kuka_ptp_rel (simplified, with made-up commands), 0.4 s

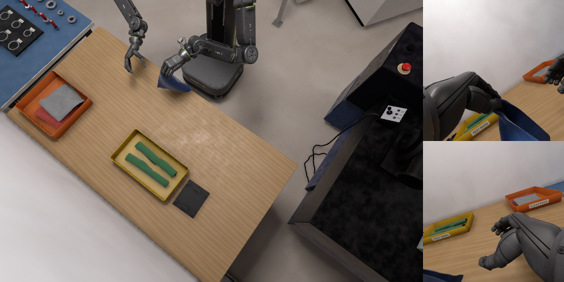R joints 79 37 -90 102 20 -47 142, 638 -30 951, 40 75 -53, 88 -47 0, 56, tips 12 5 104, 18 74 105, 3 73 105, -11 74 102, -23 74 92. L joints 40 34 -31 116 21 -56 40, 612 121 1011, 58 -30 -75, -76 12 -64, 0, tips 14 -33 105, 19 -43 106, 3 -39 106, -10 -38 102, -24 -40 92. Torso joints 652. Base. Camera 1031 669 2095, -24 -16 -96, -55 83 0

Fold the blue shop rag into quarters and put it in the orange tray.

R: PTP_REL {A1 0.00, A2 0.02, A3 0.01, A4 0.05, A5 -0.01, A6 -0.03, A7 0.01}
R: GRIP(56.1)
L: PTP_REL {A1 13.09, A2 -2.14, A3 -2.72, A4 -14.78, A5 22.33, A6 -2.22, A7 -11.78}
